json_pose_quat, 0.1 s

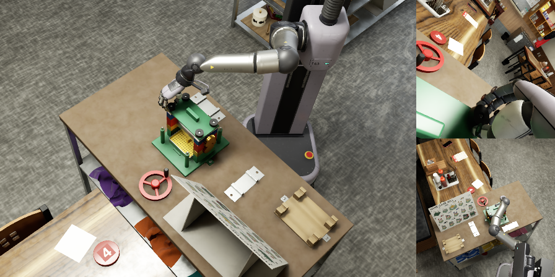R 337 -583 198, 0 0 -100, 36 -93 0, 20, tips 5 24 104, 19 56 106, 3 56 105, -10 50 102. Base. Camera 1411 -587 1646, -54 7 -84, 5 100 6
{"arm": {"position": [0.337, -0.583, 0.198], "rotation": [0.000, -0.983, -0.185, -0.001], "gripper": 0.020, "thumb": [0.005, 0.024, 0.104], "index": [0.019, 0.056, 0.106], "middle": [0.003, 0.056, 0.105], "ring": [-0.010, 0.050, 0.102]}, "base": [0.000, 0.000, 0.000]}

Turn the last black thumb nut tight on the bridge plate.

{"arm": {"position": [0.337, -0.584, 0.199], "rotation": [0.001, -0.984, -0.178, 0.001], "thumb": [0.003, 0.022, 0.104], "index": [0.018, 0.057, 0.106], "middle": [0.003, 0.058, 0.105], "ring": [-0.010, 0.052, 0.102]}, "base": [0.000, 0.000, 0.001]}
